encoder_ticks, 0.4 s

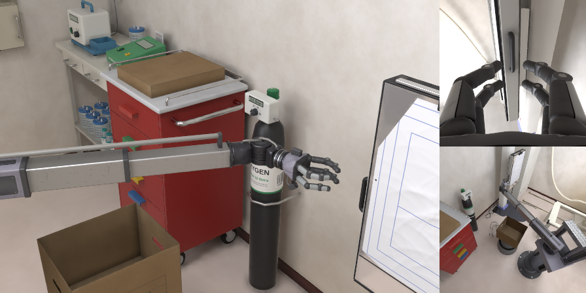R joints 69 261 284 -89 -52 -1, 284 -1169 988, -52 -85 -1, 85 -52 0, 32, tips 19 -24 147, 18 24 146, -18 23 146, -18 -24 147. Torso joints 662. Camera -990 -1055 1742, 87 14 -46, 16 -99 0
2836,261,284,1036,1453,2042,32,19,-24,147,18,24,146,-18,23,146,-18,-24,147,662

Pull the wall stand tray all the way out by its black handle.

2847,268,291,1036,1464,2042,32,19,-24,147,18,24,146,-18,24,146,-18,-24,147,662
